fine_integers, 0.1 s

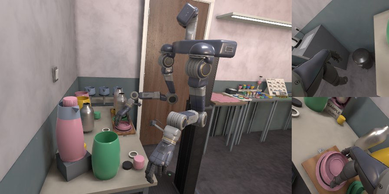R 381 -225 61, -2 1 -100, 91 42 -1, 96, tips 15 -12 123, 21 105 124, 4 107 125, -13 101 122, -28 99 105. L 339 420 149, -1 0 -100, -78 -63 1, 58, tips 15 -10 124, 24 -84 125, 6 -84 125, -10 -40 66, -21 -39 59. Base. Camera 554 906 635, -28 -92 -29, -96 27 8
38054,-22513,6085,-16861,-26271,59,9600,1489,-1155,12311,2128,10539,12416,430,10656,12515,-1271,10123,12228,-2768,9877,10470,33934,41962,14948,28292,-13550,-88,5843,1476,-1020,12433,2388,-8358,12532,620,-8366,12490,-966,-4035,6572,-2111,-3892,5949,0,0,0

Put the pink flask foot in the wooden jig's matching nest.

38087,-22423,5831,-17074,-26594,486,8778,1528,1331,12717,2023,9258,12727,513,9866,12632,-1248,9763,12299,-2769,9881,10468,33890,41970,14949,28292,-13549,-78,5889,1461,-1021,12435,2384,-8330,12532,616,-8432,12491,-971,-4053,6575,-2084,-3891,5950,-1,-8,0
